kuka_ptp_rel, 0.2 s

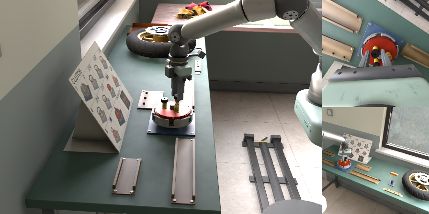R joints -43 50 -55 91 44 64 126, 601 77 107, 0 0 -100, -51 86 0, 32. Torso joints 487. Base. Camera 586 1380 700, 5 -90 -44, -100 -6 2

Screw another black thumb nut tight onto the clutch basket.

PTP_REL {A1 2.36, A2 -2.17, A3 4.60, A4 0.05, A5 -3.95, A6 -2.15, A7 -21.11}
SET_torso({t1 1.0})
